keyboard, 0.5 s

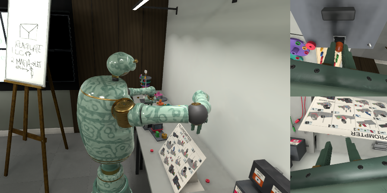R 329 560 965, 0 100 0, -52 0 85, 34. L 78 745 1708, -2 97 26, -100 1 -10, 16. Base. Camera 919, 1 35 94, 100 -4 0

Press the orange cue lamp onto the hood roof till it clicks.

L> f7 w1 x15
